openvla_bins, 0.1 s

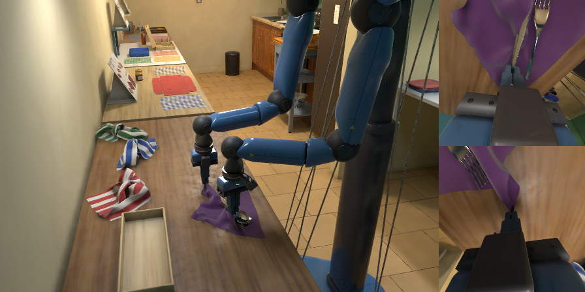R -55 129 1405, 2 91 42, -98 10 -18, 2. L 46 209 1208, 2 91 42, 89 -21 41, 6. Base. Camera 1540, -2 -91 -42

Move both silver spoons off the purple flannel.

128 128 128 128 128 128 8 129 129 127 128 128 128 15 128 128 128
